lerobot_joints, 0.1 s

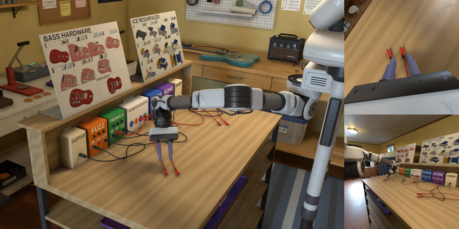R joints -67 106 111 90 93 102 -148, 654 348 898, -39 47 -79, 77 64 0, 30. Torso joints 621. Base. Camera 59 1397 1600, 44 -81 -39, -87 -49 3
{"j1.pos": -67.3, "j2.pos": 106.5, "j3.pos": 111.4, "j4.pos": 90.3, "j5.pos": 92.7, "j6.pos": 101.6, "j7.pos": -148.2, "grip.pos": 28, "t1.pos": 620.7, "forward.pos": 0.0, "left.pos": 0.0, "turn_left.pos": 0.0}

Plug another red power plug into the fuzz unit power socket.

{"j1.pos": -67.1, "j2.pos": 106.7, "j3.pos": 111.7, "j4.pos": 90.3, "j5.pos": 92.4, "j6.pos": 101.2, "j7.pos": -148.1, "grip.pos": 28, "t1.pos": 620.8, "forward.pos": -0.1, "left.pos": 0.1, "turn_left.pos": 0.0}
